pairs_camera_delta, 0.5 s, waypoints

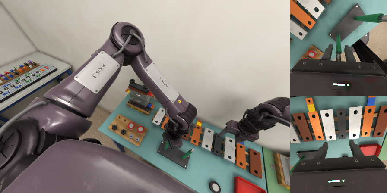R 451 221 586, 0 64 77, 88 37 -31, 65. L 130 244 589, 0 64 77, 20 76 -63, 36. Base. Camera 779, 0 -64 -77

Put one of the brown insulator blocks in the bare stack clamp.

R: position x=-66 y=-10 z=+66 | L: position x=-4 y=-56 z=-59 rotation rx=+0.0 ry=-1.5 rz=-2.0 | base forward=+0 left=+0 turn_left=+0.0
